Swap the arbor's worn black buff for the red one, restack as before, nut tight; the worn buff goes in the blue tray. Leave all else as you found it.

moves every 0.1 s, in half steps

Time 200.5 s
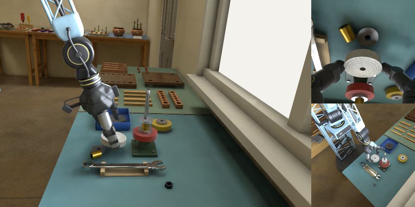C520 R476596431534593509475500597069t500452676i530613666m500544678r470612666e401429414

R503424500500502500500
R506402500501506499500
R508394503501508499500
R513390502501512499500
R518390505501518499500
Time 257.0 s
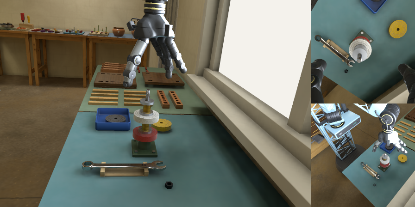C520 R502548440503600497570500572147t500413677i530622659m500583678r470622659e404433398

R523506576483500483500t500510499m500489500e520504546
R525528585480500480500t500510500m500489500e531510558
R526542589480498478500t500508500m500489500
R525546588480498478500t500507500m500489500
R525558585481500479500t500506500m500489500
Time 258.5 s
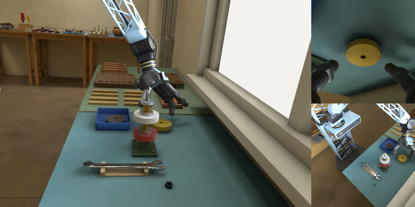C520 R516596479533589468570500572096t500437676i530621660m500556678r470621660e434457440

hold
Ri500503497r500503497
R500502500
R500514500
R500528497
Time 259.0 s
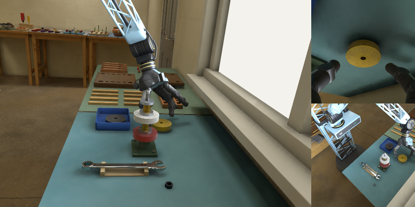C520 R515597479533589468570500572094t500440676i530625657m500557678r470625657e434457440

R500532497
R500524500
R499518501499498499500
R500516500
R499512499
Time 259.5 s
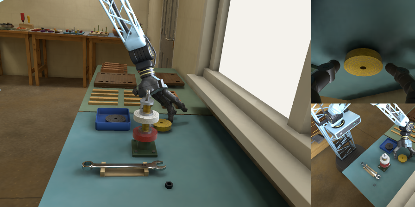C520 R516603479534588467569500572094t500440676i530625657m500557678r470625657e436460442

hold
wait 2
Rt500502500m500497500
Rt500506500m500493500
Rt500509500m500490500
Rt500510500m500489500
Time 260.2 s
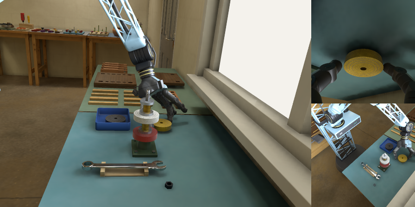C520 R515604479534588468569500572081t500446676i530625657m500550678r470625657e437460442

Rt500509500m500488500
Rt500509500m500488500
Rt500500499m500499500
Rt500501499i500496504m500497499r500496504
Ri500493506r500493506
Rt500504500i500493506m500496499r500493506
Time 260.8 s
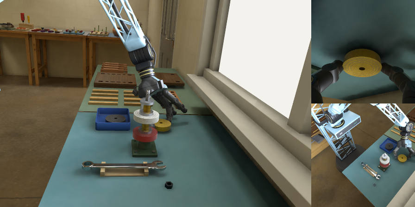C520 R515604479534588468569500572073t500449676i530622659m500545678r470622659e437460442

Rr500496503
Ri500496503r500496503
Ri500496503r500496503
Rm500496500r500495503
Ri500497502
R500498500
hold
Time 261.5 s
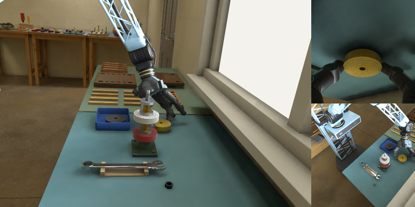C520 R515603479534588468569500572071t500450676i530613666m500545678r470612666e437460442

hold
R500498500
R500496500
hold
R500494500
R500484500
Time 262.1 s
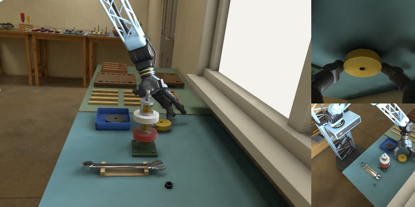C520 R516602479534588468569500572071t500451676i530613666m500544678r470612666e436460442

R500470500
R499452499e484478482
R499436496
R498414489
R494398484
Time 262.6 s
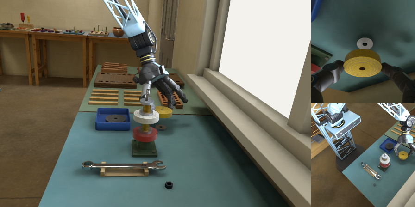C520 R515587478534588468569500572071t500451676i530613666m500544678r470612666e431453438

R490390474
R486392464e444442459
R483398451
R479406441
R476414431
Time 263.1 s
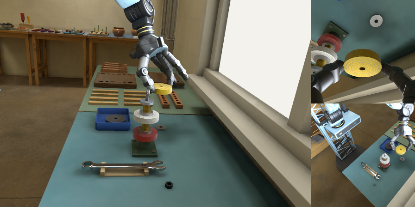C520 R511561467535588468569499573071t500451676i530613666m500544678r470612666e415438428

R472422421
R470434409
R467444406
R464456406
R467468409
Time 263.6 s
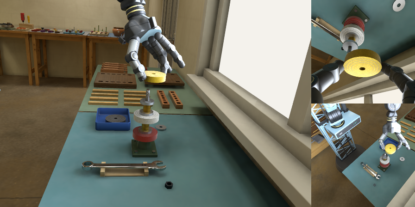C520 R504547447535588468569499573071t500451676i530613666m500544678r470612666e395425419

R475496433e466486477
R487520461e495500486
R496526487
R499512496499502501500
hold
